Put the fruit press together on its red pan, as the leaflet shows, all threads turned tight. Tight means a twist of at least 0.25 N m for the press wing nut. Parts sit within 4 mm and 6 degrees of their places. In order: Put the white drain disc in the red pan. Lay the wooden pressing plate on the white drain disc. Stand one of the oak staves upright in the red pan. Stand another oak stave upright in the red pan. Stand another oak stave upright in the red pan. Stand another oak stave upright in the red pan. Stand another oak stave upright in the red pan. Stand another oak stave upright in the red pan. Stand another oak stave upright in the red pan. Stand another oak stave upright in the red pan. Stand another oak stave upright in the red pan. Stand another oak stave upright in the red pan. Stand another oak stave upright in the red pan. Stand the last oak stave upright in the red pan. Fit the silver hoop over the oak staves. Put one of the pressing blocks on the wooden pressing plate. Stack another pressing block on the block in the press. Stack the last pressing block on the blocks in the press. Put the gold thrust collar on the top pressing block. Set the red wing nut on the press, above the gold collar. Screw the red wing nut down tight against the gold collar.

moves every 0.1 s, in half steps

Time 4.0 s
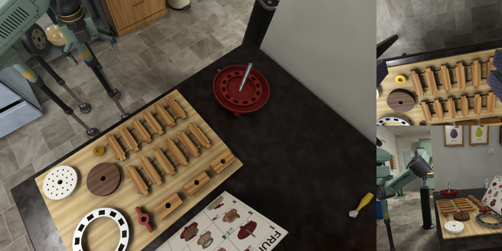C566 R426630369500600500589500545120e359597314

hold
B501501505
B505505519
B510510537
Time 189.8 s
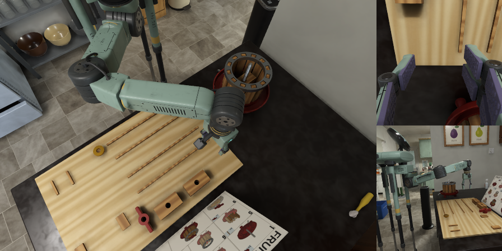C566 R522660302500600501439499579062e438612332

R443530384
R445534386
R449542394496500501500
R465552427
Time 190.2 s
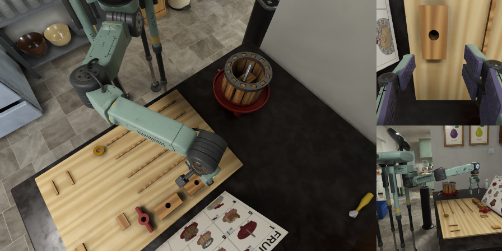C566 R510668280500600501439499579062e437617331

R486554465
R497538489
hold
hold
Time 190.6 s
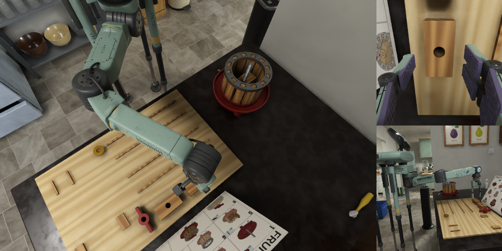C566 R509675277500600500439500579062e436621330

hold
hold
hold
R502518501
R502536501
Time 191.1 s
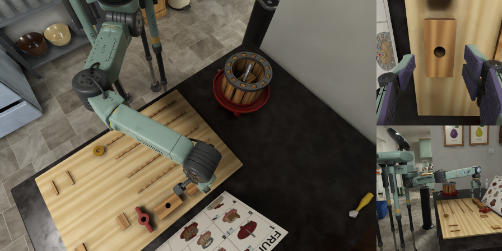C566 R509676277500600500439500579062e436621330

R502550501
R500546500
R500538500
R500524500
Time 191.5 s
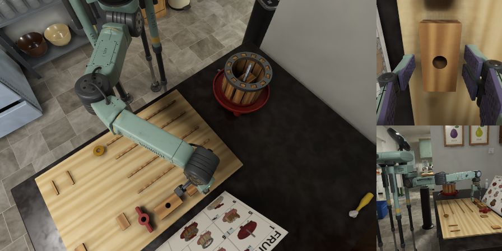C566 R509685277500600500439500579062e436626330

R500512500
R500504500
hold
hold
R500500500502502501460
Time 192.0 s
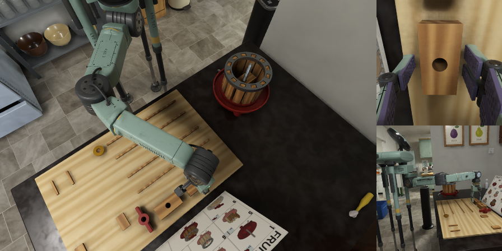C566 R509686277500600500439500579062e435627329

R500500500502502501460
R500500500500500500460
R500500500500500500460
R500500500500500500460
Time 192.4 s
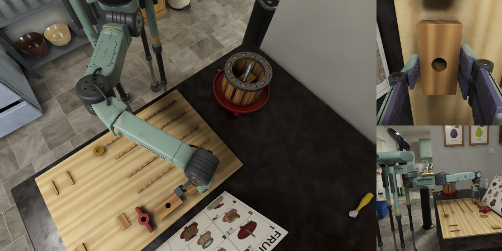C566 R509686277500600500440500580046e436627329

R500500500500500500490
R500500500500500500490
R500500500500500500490
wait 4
R501472502500498500500
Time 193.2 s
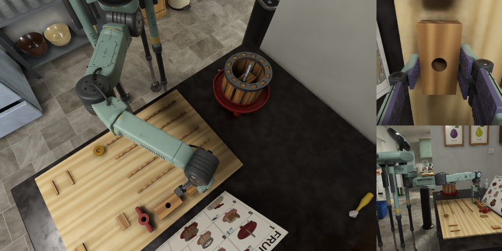C566 R509686277500600500440500580045e436627329

R506446510500496500500
R519426540500482500500
R535426573500466500500
R546432595500456500500
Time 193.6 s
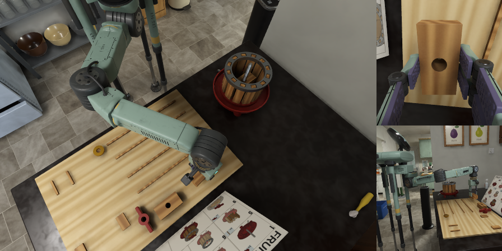C566 R514672287500600500428500569045e435620330

R552436602500452500500e509474504
R554438609502448501500
R553440607502450501500
R552440609502450501500
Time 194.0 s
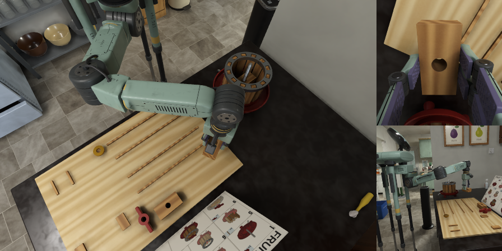C566 R525659309500600499408500540045e438614332

R552438609502450501500
R554438609502450501500
R555438607502450501500
R553440607502450501500
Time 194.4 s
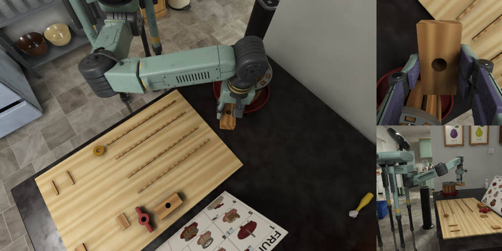C566 R536647330500600500400500506045e447608334

R553444607500450500500
R551450606500452500500
R550458602500454500500
R548468595502456501500e565492519
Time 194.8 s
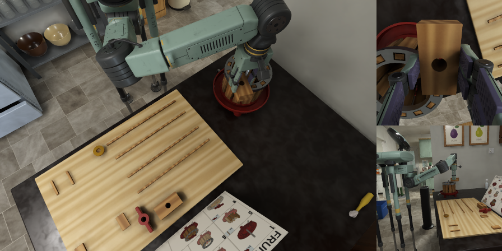C566 R546637352500600499404499472045e459602337

R548476595502458501500e567496521
R547486591500462500500e564498523
R542494585501464498500
R538498578501468498500
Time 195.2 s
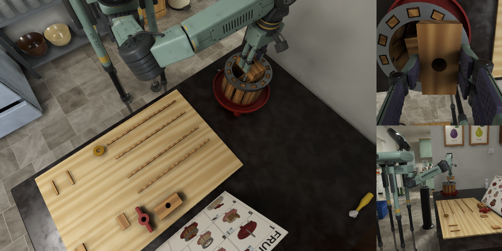C566 R555635370500600500415500447045e473601342

R533500564500472500500
R520500540500484500500
hold
hold
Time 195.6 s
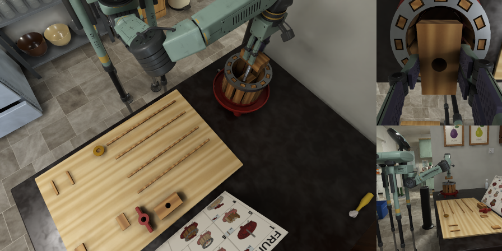C566 R559635377500600499421499439045e479601345

hold
R498502499
R496506499502498501500
R496510499
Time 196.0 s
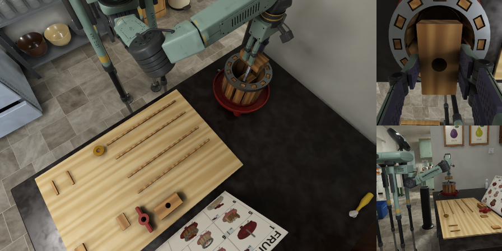C566 R558636377500600500421500439045e479601345

R498512499
R500514500
R500516500
R500522500
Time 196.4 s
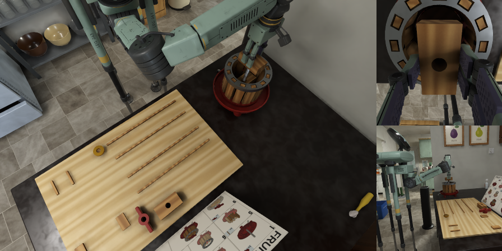C566 R558639377500600500421500439045e478603344

R500528500
R500536500
R500544500
R500554500
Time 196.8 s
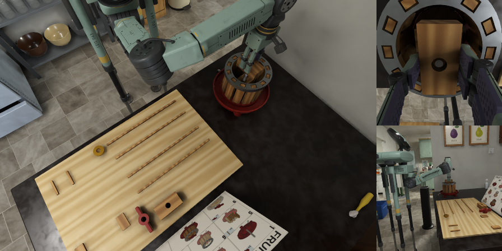C566 R558647377500600500421500439045e478606342

R499562502
R500560500
R500554500
R500542500
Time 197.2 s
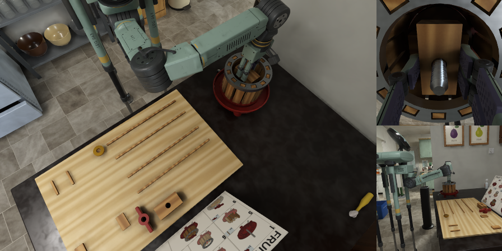C566 R558659377500600501421500439045e477612340

R500528500
R500514500
hold
hold
R500500500500500500510
